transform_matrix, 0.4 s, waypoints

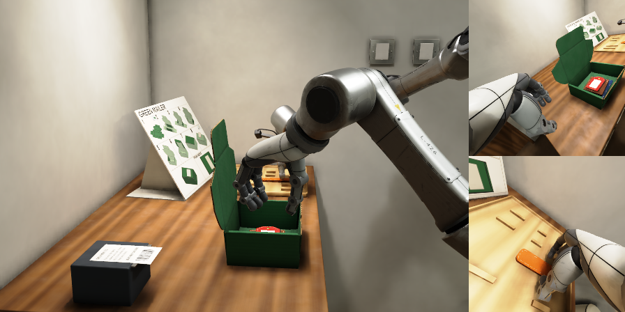R 591 -539 23, 0 -1 -100, -2 -100 1, 26, tips 15 21 122, 17 78 123, 6 47 80, -11 44 71. L 573 302 203, -3 -27 -96, -91 41 -9, 40, tips 14 -22 134, 25 -79 135, 7 -79 135, -11 -79 131. Base. Camera 538 1118 463, 12 -97 -22, -99 -13 -1
right matrix: 1.000 -0.019 -0.001 0.591 -0.019 -1.000 -0.014 -0.539 -0.001 0.014 -1.000 0.023; gripper: 0.026; thumb: 0.015 0.021 0.122; index: 0.017 0.078 0.123; middle: 0.006 0.047 0.080; ring: -0.011 0.044 0.071
left matrix: -0.421 -0.906 -0.029 0.573 -0.869 0.413 -0.272 0.302 0.258 -0.090 -0.962 0.203; gripper: 0.040; thumb: 0.014 -0.022 0.134; index: 0.025 -0.079 0.135; middle: 0.007 -0.079 0.135; ring: -0.011 -0.079 0.131
base: 0.000 0.000 0.000

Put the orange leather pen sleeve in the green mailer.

right matrix: 1.000 -0.019 0.002 0.591 -0.019 -1.000 -0.016 -0.539 0.003 0.016 -1.000 0.007; thumb: 0.014 0.021 0.122; index: 0.017 0.081 0.123; middle: 0.006 0.048 0.080; ring: -0.012 0.044 0.071
left matrix: -0.421 -0.906 -0.029 0.573 -0.869 0.413 -0.272 0.302 0.259 -0.089 -0.962 0.203; gripper: 0.041
